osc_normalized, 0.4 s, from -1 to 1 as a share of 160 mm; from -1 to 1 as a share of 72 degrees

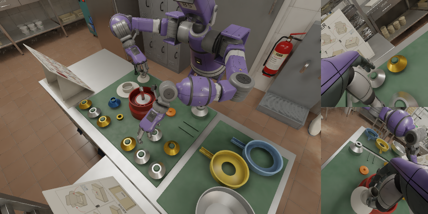R 453 -109 1065, 0 1 -100, 15 99 1, 21, tips 15 28 124, 24 63 125, 6 65 125, -10 42 57. L 668 142 976, 0 0 -100, -100 6 0, 96, tips 16 11 123, 23 -104 125, 6 -105 125, -10 -40 66. Base. Camera 892 434 1585, -46 -44 -77, -66 75 -4

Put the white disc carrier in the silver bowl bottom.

[0.310, 0.269, 0.219, 0.000, 0.004, -0.186, 0.88, 0.000, 0.000, 0.000, 0.000, 0.000, 0.000, 0.000, 0.000, 0.000, 0.000, 0.000, 0.000, 0.346, 0.468, -0.137, 0.007, -0.004, 0.123, -1.00, 0.000, 0.000, 0.000, 0.000, 0.000, 0.000, 0.000, 0.000, 0.000, 0.000, 0.000, 0.000, 0.000, 0.000, 0.000]
